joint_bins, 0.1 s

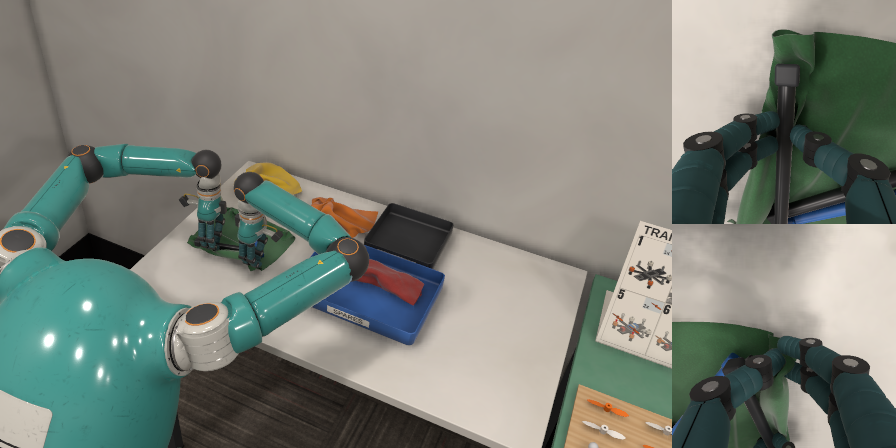R joints 116 61 -67 112 95 -94 -100, 481 -107 47, 5 0 -100, -100 3 -5, 0, tips 0 -7 146, 12 3 147, -12 4 148. L joints 118 47 -71 94 -82 92 81, 510 36 26, -7 -5 -100, 99 13 -7, 8, tips 0 13 146, 12 -12 147, -12 -11 147. Torso joints 320. Base. Camera -546 -745 1163, 71 29 -64, 42 -91 5

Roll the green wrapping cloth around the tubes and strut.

128 129 129 130 129 128 129 0 128 128 128 128 128 128 128 128 128 129 128 129 128 129 129 128 0 128 128 128 128 128 128 128 128 128 128 128 128 128
